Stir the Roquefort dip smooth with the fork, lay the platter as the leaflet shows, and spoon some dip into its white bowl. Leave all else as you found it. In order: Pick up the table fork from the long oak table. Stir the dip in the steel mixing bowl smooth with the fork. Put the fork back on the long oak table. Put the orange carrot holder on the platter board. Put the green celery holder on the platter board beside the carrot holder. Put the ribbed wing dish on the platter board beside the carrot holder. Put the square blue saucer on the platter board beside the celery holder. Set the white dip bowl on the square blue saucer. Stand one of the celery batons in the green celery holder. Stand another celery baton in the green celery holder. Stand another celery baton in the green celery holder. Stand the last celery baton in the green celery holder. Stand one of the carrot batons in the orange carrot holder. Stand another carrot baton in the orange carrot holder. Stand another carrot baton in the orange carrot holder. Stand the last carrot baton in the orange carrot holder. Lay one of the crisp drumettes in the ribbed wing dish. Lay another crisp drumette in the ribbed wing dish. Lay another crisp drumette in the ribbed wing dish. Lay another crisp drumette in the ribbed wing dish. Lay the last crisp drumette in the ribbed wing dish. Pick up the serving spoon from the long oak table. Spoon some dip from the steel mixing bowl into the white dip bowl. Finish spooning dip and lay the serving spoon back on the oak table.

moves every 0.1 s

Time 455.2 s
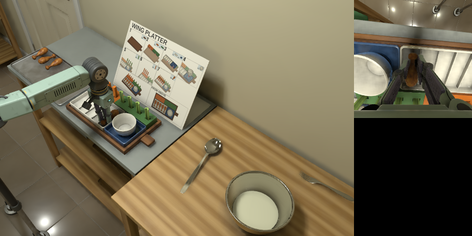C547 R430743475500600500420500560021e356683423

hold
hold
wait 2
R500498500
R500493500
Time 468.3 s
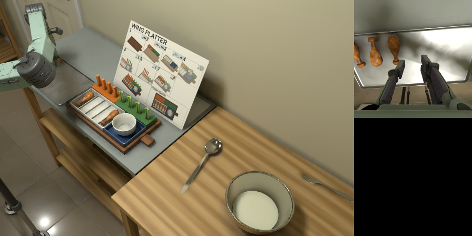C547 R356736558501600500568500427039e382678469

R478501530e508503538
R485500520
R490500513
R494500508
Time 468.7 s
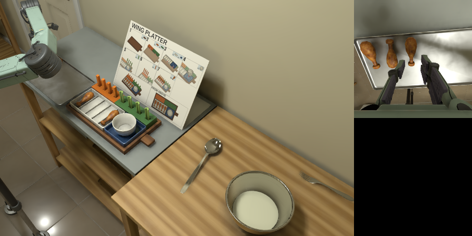C547 R350736566500600500568500427039e384678482

R497500504
hold
hold
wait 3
R500504500
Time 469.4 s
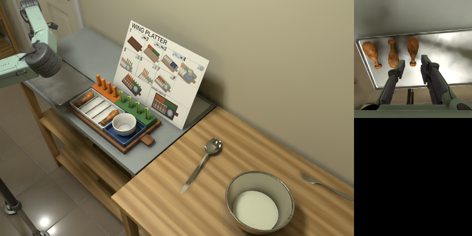C547 R350736566500600501568500427039e384678483

R500508500
R500514500
R500519501
R500520500500499500500
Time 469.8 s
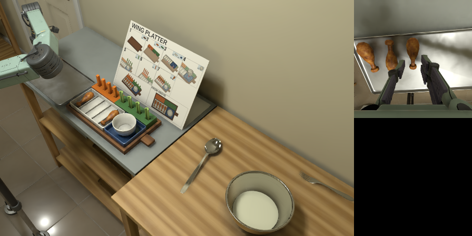C547 R350741567500600500568500427039e385680483

R500516500
R500512500
R500507500
R500503500
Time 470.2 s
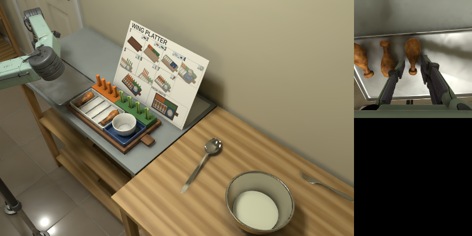C547 R350747567500600500569500427039e386682484

hold
R500500500
hold
R500500500500500500480
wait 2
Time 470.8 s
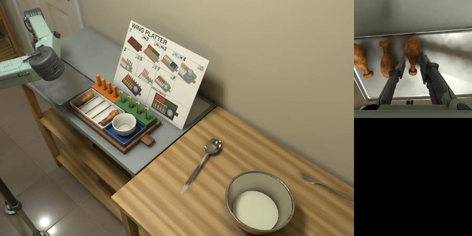C547 R350747567500600501569500427034e386682484

hold
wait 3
R500500500500500500496
hold
hold
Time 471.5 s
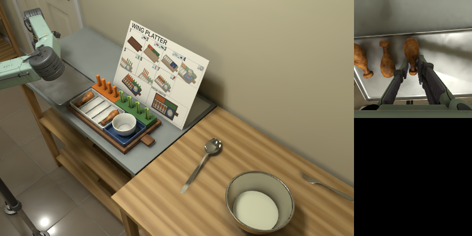C547 R350747567500600501569500427021e386682484

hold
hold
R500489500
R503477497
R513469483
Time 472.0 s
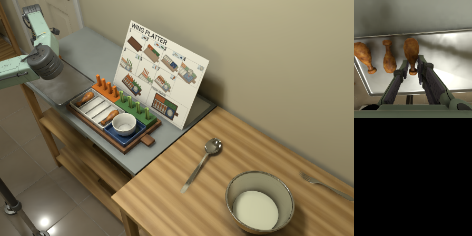C547 R351741565500600501569500428021e385680482

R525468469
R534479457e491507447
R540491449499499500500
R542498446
